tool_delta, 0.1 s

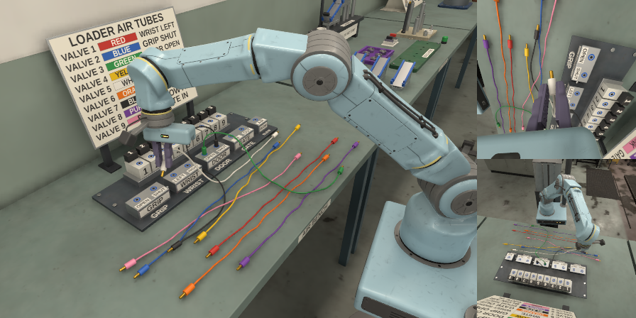R -186 445 645, -4 99 -17, -97 1 26, 12. Base. Camera 1472, -2 57 82, 100 3 0

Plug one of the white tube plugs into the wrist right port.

R476492489501484492488 B500500500
